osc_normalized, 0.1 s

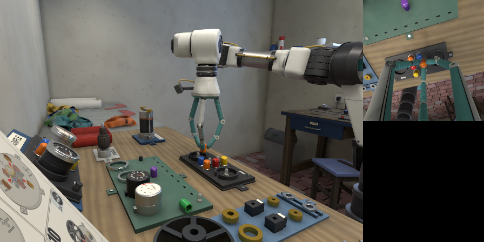R 490 -198 923, 1 -1 -100, -57 -82 0, 14, tips 0 -14 199, 12 7 199, -11 6 200. Camera 746 386 1126, -30 -93 -20, -95 30 1

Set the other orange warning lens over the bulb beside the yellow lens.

[-0.067, 0.003, -0.012, 0.000, 0.000, 0.000, 1.00, 0.000, 0.000, 0.000, 0.000, 0.000, 0.000, 0.000, 0.000, 0.000]
